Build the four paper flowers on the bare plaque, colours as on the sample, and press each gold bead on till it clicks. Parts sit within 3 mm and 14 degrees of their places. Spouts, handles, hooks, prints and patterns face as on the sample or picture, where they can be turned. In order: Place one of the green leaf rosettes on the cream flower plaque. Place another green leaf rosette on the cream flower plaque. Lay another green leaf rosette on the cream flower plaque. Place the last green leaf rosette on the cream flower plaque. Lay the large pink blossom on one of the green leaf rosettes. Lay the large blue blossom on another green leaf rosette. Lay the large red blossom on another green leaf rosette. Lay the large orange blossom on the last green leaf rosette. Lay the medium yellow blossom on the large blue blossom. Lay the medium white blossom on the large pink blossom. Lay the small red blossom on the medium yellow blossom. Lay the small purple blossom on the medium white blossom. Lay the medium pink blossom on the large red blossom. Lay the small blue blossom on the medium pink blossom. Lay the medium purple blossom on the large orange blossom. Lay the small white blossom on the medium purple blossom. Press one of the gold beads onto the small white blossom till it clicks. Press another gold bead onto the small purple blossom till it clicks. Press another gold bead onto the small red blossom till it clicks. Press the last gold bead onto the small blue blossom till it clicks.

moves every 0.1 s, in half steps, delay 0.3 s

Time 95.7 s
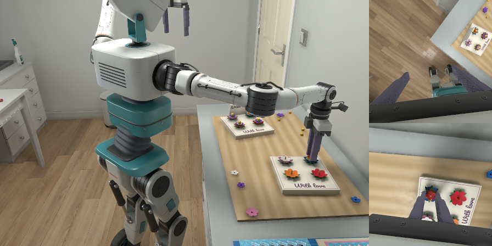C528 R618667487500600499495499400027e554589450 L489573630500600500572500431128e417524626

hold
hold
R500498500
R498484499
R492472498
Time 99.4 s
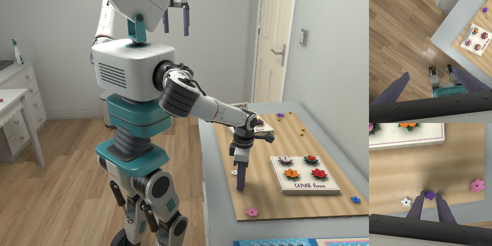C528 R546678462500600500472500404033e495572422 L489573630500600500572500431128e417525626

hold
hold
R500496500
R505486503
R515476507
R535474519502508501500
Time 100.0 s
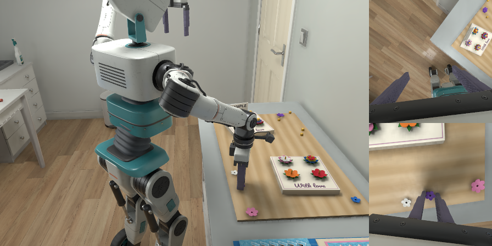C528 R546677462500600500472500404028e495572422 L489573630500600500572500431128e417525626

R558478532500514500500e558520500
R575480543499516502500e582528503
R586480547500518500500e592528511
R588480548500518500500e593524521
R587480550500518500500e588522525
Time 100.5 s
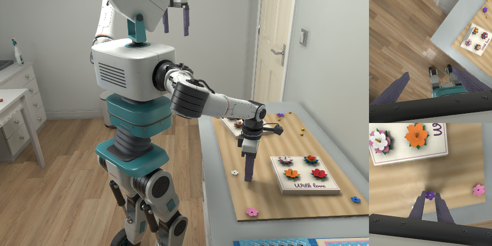C528 R558671468500600500464500407028e506575422 L489573630500600500572500431128e417524626

R587478550500518500500e583522529
R586478547501518498500e581518537
R577482542499518497500e571520538
R564484536499518497500
R546490525500516500500
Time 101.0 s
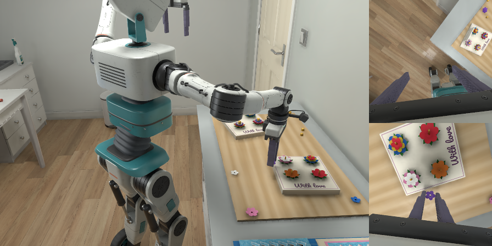C528 R583665482499600500448500415028e531581430 L489573630500600500572500431128e417524626

R528494515500512500500
R513500506
R504504500
R500504500
hold
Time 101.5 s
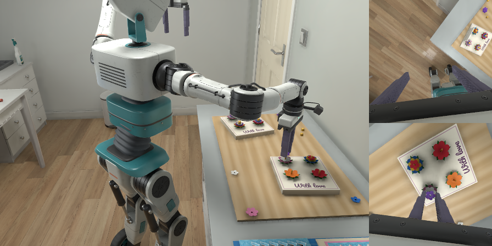C528 R594663488499600500437500422028e541584436 L489573630500600500572500431128e417524626

hold
R498504499
R498508499
R500510500
R500510500
R499510502
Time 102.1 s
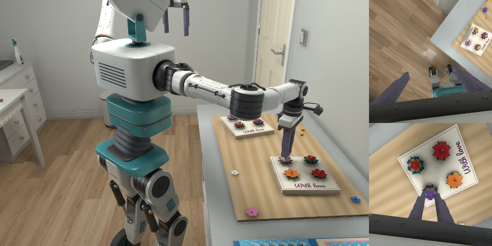C528 R594664488500600500438500422028e541584436 L489573630500600500572500431128e417524626

R499510502
R500510500
R500510500500500500506
R500506500
hold
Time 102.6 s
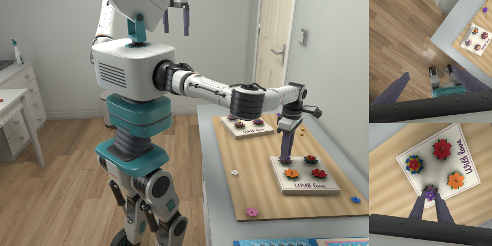C528 R593666488500600500438500422028e541584437 L489573630500600500572500431128e417524626

hold
hold
hold
R500498500
R500486500
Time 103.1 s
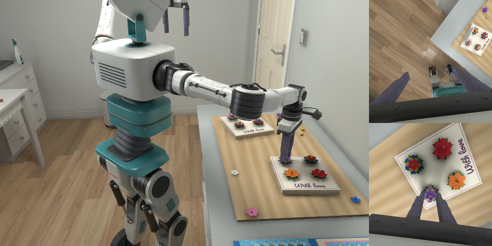C528 R593668488500600500438500422034e541584437 L489573630500600500572500431128e417524626

R496472495500502500500
R480474471500506500500
R461486448500508500508
R449494430500510500500e426488456
R444502422500510500500e415488456
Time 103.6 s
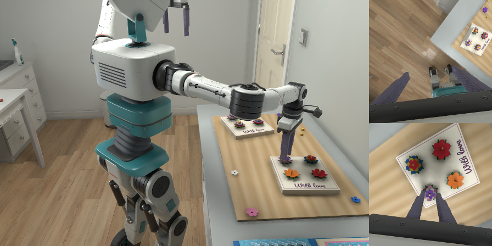C528 R593664487500600500437500423034e538583434 L489573630500600500572500431128e417524626

R441510420500510500500
R439516419499510502500
R441516420500510500500
R441518420500510500500e414488483
R441518420499510502500e418494488
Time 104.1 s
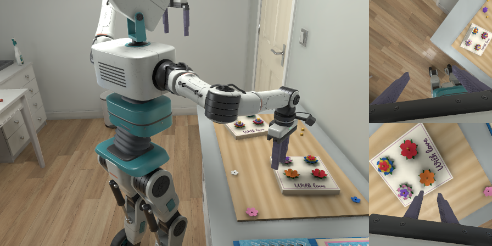C528 R578664467500600500430500429042e515578424 L489573630500600500572500431128e417524626

R443516421499510502500e424494494
R441516420500512500500e426494500
R443518421500512500500e426490502
R448516431500510500500e453468509
R456514441499510502500e488428516
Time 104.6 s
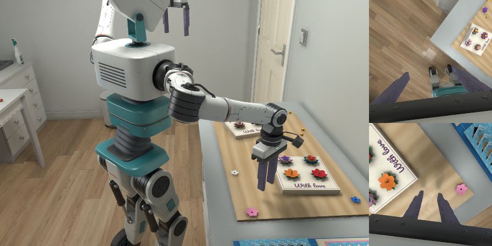C528 R562669444500600500423500436042e492576421 L489573630500600500572500431128e417524626

R469508458499508502500e512424519
R482504473500508500500e512448514
R492504486e514470508
R498506496e516482505
hold
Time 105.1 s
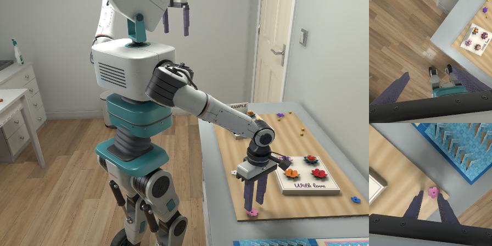C528 R550672429500600500417500444042e488562425 L489573630500600500572500431128e417524626

hold
hold
hold
R500508500
R499516502e518494501
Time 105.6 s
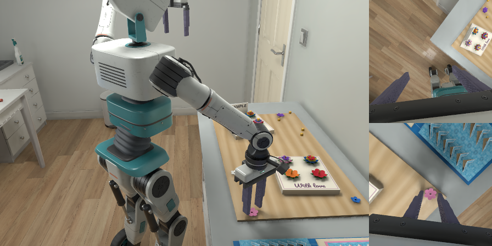C528 R549673427500600500416500445042e490560425 L489573630500600500572500431128e417524626

R501518503500502500500e526490504
R500516500e521494503
R501510498
hold
hold
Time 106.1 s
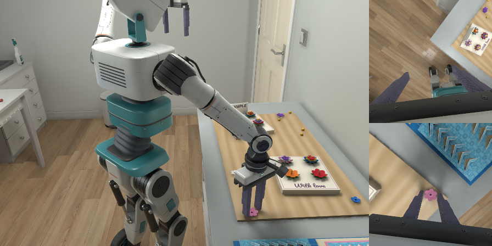C528 R549677428500600500416500446042e494558426 L489573630500600500572500431128e417525626

R500500500500500500494
hold
hold
hold
R500498500
R503486502e509482508
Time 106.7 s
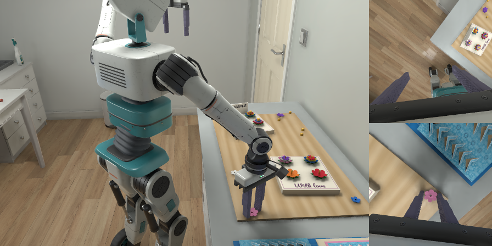C528 R549677428500600500416500446036e494558426 L489573630500600500572500431128e417525626

R512476507500498500500e518468513
R536474522500486500500e530482509
R559478533500474500500e541502501
R577480542500468500500e552514499
R587480545500468500500e560520501
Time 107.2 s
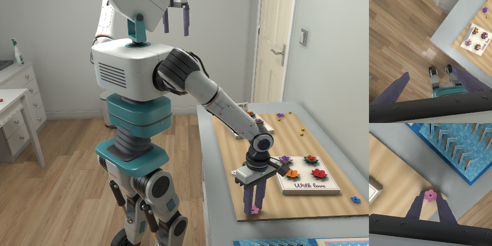C528 R551674429500600500417500444036e498554428 L489573630500600500572500431128e417524626

R588480548500468500500e563524503
R588478548500468500500e562526505
R588478548500468500500e565528509
R588480548498468499500e565530511
R590484547499470497500e568536515
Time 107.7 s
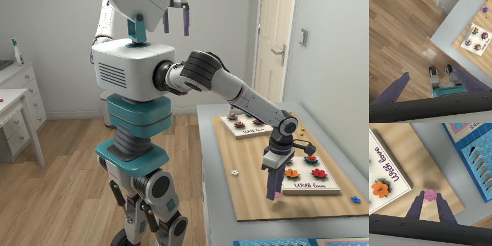C528 R573668441500600500438500422036e514560428 L489573630500600500572500431128e417524626

R590488547501470498500
R589492549500468500500
R588496548500468500500
R579498543501468498500
R567496536499470497500
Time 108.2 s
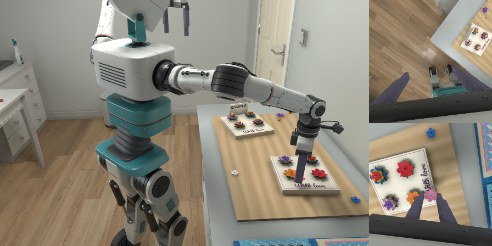C528 R598663455499600500464500407036e534570434 L489573630500600500572500431128e417524626

R548496524499474497500
R530500516499478497500
R515502507499488497500
R503504502500496500500
hold
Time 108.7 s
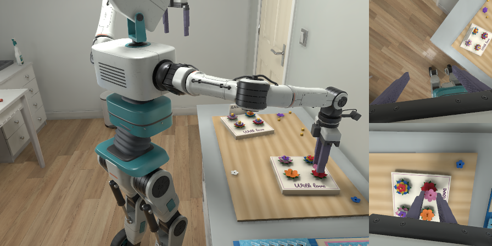C528 R616662464500600500491500400036e547581442 L489573630500600500572500431128e417524626

hold
hold
R500504500
R500510500
R500512500
R500510500
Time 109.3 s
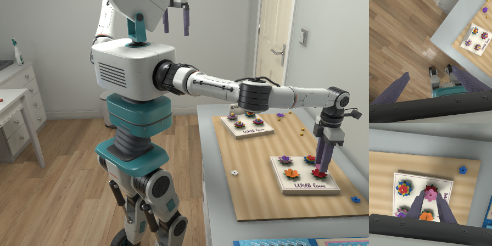C528 R617663465500600500495500400036e547581442 L489573630500600500572500431128e417524626

R499510502
R500512500
R500516500
R500516500500500500506
R500510500
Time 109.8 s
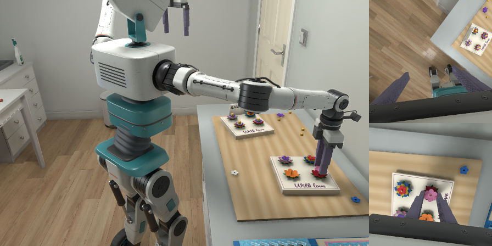C528 R617666465500600500495500400036e548582442 L489573630500600500572500431128e417524626

hold
hold
R500500500
hold
R500498500
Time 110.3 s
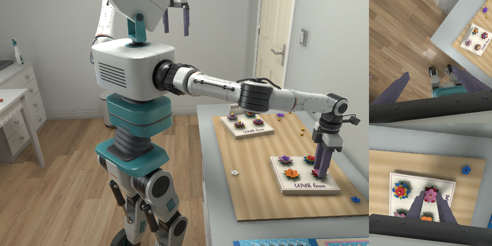C528 R617668465500600500495500400042e548582443 L489573630500600500572500431128e417524626

R500486500
R502474497501502498500
R517472480500508496500
R533480461499514495492
R544498447499518495500
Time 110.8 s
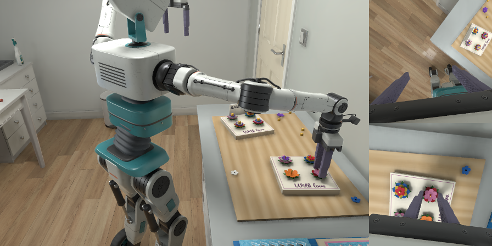C528 R617666465500600500495500400042e547582442 L489573630500600500572500431128e417524626

R552514438500518493500
R553526431498518492500
R551532435498518492500
R547530442496518491500
R541526452496518491500
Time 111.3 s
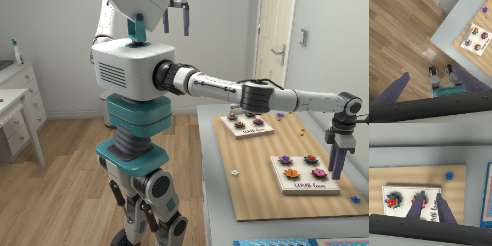C528 R628665452505600500480501402034e551586446 L489573630500600500572500431128e417524626

R530520466497516493500
R518514478496514495500
R509508489
R505506496
hold
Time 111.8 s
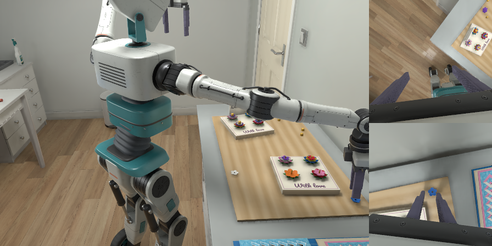C528 R638672439511599497464501407034e558594455 L489573630500600500572500431128e417524626

hold
hold
hold
R500510500
R500518500
R499520502
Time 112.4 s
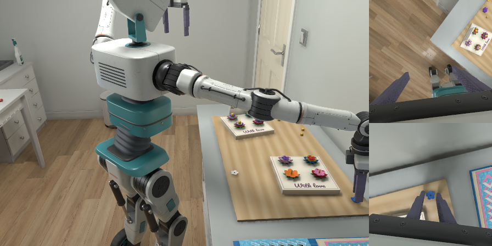C528 R639673438512599495463500407034e558595456 L489573630500600500572500431128e417524626

R500518500
hold
R500502500
hold
R500500500500500500494
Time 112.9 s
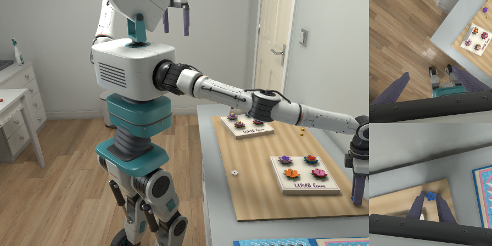C528 R639678438512599495463500407034e559597457 L489573630500600500572500431128e417524626

hold
hold
hold
R499494502
R498480503
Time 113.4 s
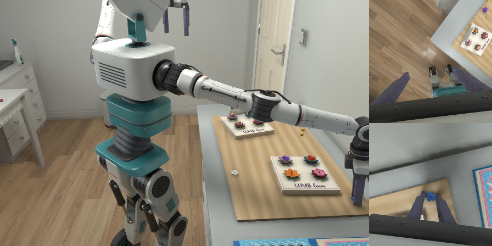C528 R639678438512599495463500407028e559597457 L489573630500600500572500431128e417524626

R492466509500496500500
R485454521501488498500
R470454538500484500500
R457466556500482500500
R448480567500482500500e459452456
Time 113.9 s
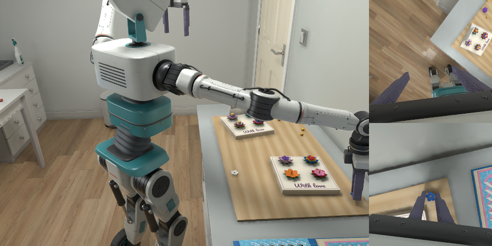C528 R637671441512599496467500406028e555591451 L489573630500600500572500431128e417524626

R445484572502482501500
R448486567502480501500
R456488558502480501500
R466492545502482501500
R479494532502486501500
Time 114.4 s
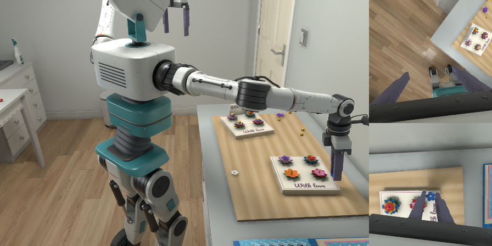C528 R624664458514599497484499401028e544578440 L489573630500600500572500431128e417524626

R489498519502490501500
R495504509
hold
hold
hold
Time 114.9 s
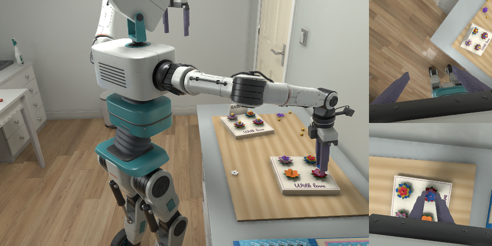C528 R618663465514599499495500400028e542576438 L489573630500600500572500431128e417524626

R500506500
R500510500
R500510500
R501510498
R501510498
R500510500
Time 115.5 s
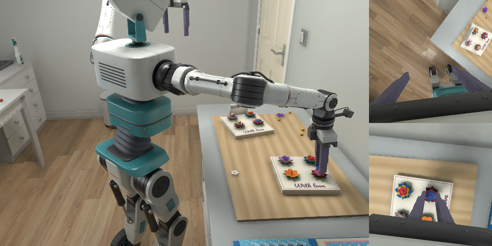C528 R618665465513599500495500400028e542576438 L489573630500600500572500431128e417524626

R500508500
R500506500500500500506
R500504500
hold
hold
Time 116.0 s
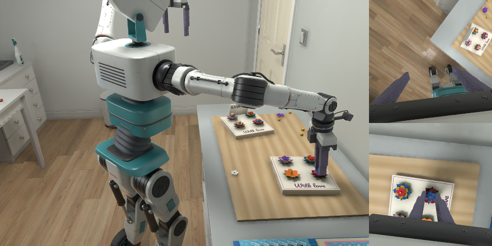C528 R618667465513599500495500400028e543577439 L489573630500600500572500431128e417524626

hold
hold
R500498500
R499486502
R500472507
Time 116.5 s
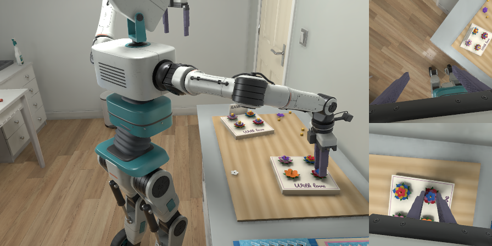C528 R618667465513599500495500400034e543577439 L489573630500600500572500431128e417524626

R499468525499496502500
R498472546501492503508
R499484544501492503500
R499492529499494502500
R498496515499496502500
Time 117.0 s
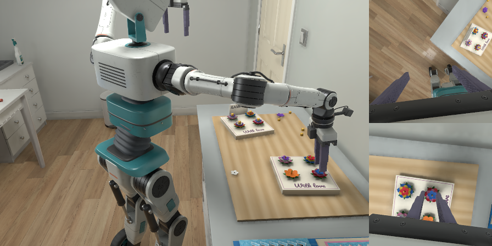C528 R618662469513599500497500400034e543577439 L489573630500600500572500431128e417524626

hold
hold
hold
hold
hold
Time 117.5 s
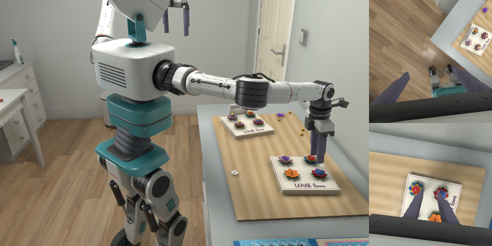C528 R618660475511599500501500400042e545578440 L489573630500600500572500431128e417524626

B500500503
B499500513
B497500528
R501500503 L497500501 B496500542
B495500553
R501500503 L499500502 B494500562
B494499568
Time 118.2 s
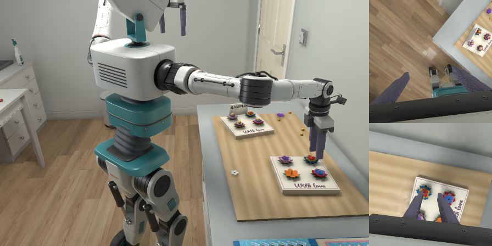C528 R621660488511599501509500400042e551578448 L481573632500600500577500437128e408524623

L497500501 B494499571
R500500500 B494500570
B494500567
B494500561
B495500552
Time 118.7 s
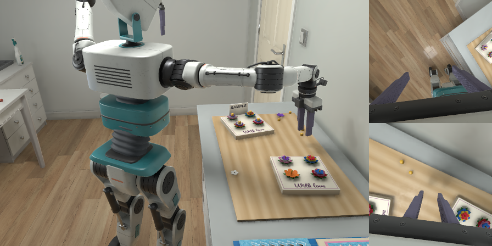C528 R624660533511599504534500406042e567579477 L451573637500600500591500459128e383524609

L503500499 B496500540
R501500498 B498499527
L503500499 B499499513
R502502497 L504500500
L503500499
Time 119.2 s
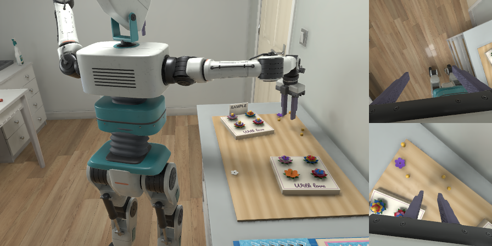C528 R619660564510599505551499414042e573579498 L430573635500600500597500476128e369524595

hold
hold
hold
hold
R502504513499498502500
R503510525499496502500
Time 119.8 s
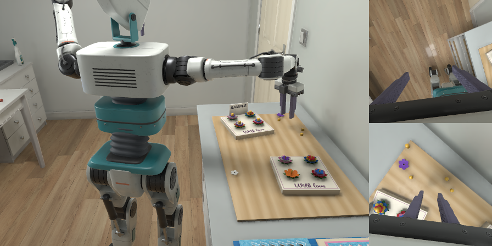C528 R619660565510599505551500414042e573578498 L430573634500600500597500476128e369524595

R506516541498494503500
R506518555498492503500
R508524568498492503500
R509526573499492502500
R510528576499492502500
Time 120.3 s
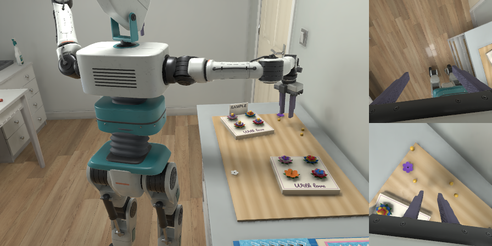C528 R620663573507600505555500416042e576586507 L430573634500600500597500476128e369524595

R510526576497492501500
R507524570497492501500
R505518557499492502500
R507514539499492502500
R506510525497494501500
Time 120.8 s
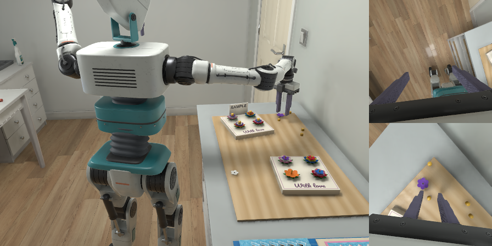C528 R622670594504600503561500421042e576600531 L430573634500600500597500476128e369524595

R502506513
R501506503
hold
hold
hold
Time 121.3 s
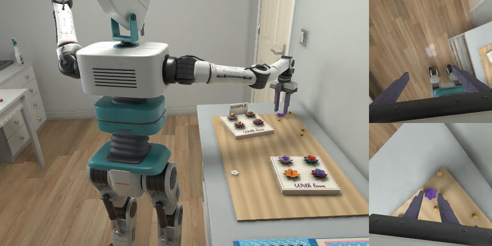C528 R623673600502600501565500424042e574602541 L430573634500600500597500476128e369524595

R499508502
R502516501502502501500
R500518500
R500516500
R499510502
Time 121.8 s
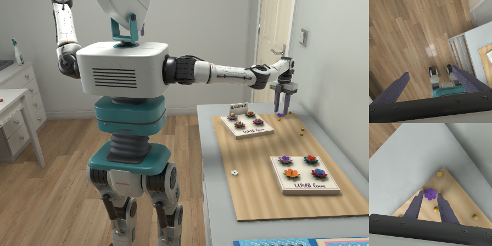C528 R623675600502600502564500423042e573603541 L430573634500600500597500476128e369524595

R500504500
hold
R500500500500500500494
R500500500
hold
hold
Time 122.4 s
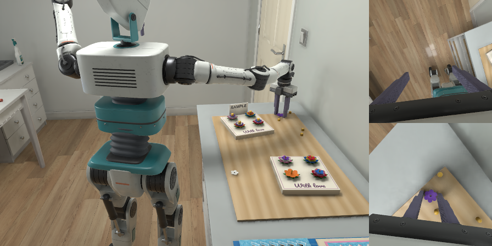C528 R623677600502600502564501423042e573604541 L430573634500600500597500476128e369524595

R500496500
R499484497
R498470492
R491464469500504500500
R483464443500510500500
